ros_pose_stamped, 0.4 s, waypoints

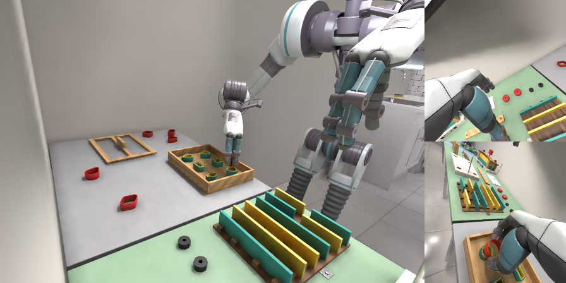R 428 -139 79, 1 0 -100, 75 67 0, 44, tips 21 25 153, 34 89 154, 9 89 154. L 597 280 333, 0 0 -100, -100 0 0, 119, tips 22 14 152, 30 -130 154, 6 -130 154. Base. Camera 991 404 416, -61 -72 -34, -78 63 7
right_pose: {position: {x: 0.4280, y: -0.1389, z: 0.0795}, orientation: {x: 0.408, y: 0.913, z: 0.000, w: 0.003}}
right_gripper: {position: 0.0435}
right_thumb: {thumb_x: 0.0210, thumb_y: 0.0251, thumb_z: 0.1529}
right_index: {index_x: 0.0343, index_y: 0.0889, index_z: 0.1544}
right_middle: {middle_x: 0.0091, middle_y: 0.0893, middle_z: 0.1544}
left_pose: {position: {x: 0.5971, y: 0.2797, z: 0.3330}, orientation: {x: 0.707, y: -0.707, z: 0.001, w: 0.000}}
left_gripper: {position: 0.1190}
left_thumb: {thumb_x: 0.0215, thumb_y: 0.0137, thumb_z: 0.1519}
left_index: {index_x: 0.0299, index_y: -0.1296, index_z: 0.1536}
left_middle: {middle_x: 0.0058, middle_y: -0.1301, middle_z: 0.1545}
base: {forward: 0.0000, left: 0.0000, turn_left: 0.000}

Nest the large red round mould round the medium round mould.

right_pose: {position: {x: 0.4247, y: -0.1371, z: 0.0735}, orientation: {x: 0.411, y: 0.912, z: 0.001, w: 0.003}}
right_gripper: {position: 0.0287}
right_thumb: {thumb_x: 0.0223, thumb_y: 0.0331, thumb_z: 0.1517}
right_index: {index_x: 0.0336, index_y: 0.0838, index_z: 0.1535}
right_middle: {middle_x: 0.0090, middle_y: 0.0856, middle_z: 0.1536}
left_pose: {position: {x: 0.5978, y: 0.2795, z: 0.3326}, orientation: {x: 0.707, y: -0.707, z: 0.000, w: 0.000}}
